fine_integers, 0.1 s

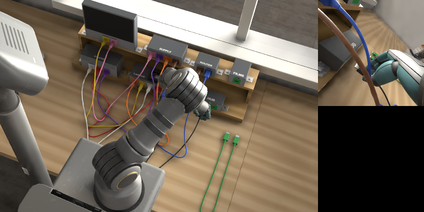R 475 -115 831, 9 -7 -99, -1 -100 7, 9, tips 13 29 104, 19 52 105, 5 48 105. Base. Camera -395 -268 2160, 53 19 -83, 39 -92 4
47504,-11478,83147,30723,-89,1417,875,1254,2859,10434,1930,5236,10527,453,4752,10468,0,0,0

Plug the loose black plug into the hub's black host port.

48710,-11394,83126,30664,-162,1443,0,1488,4965,9584,1835,4162,10152,434,3861,10017,21,3,2
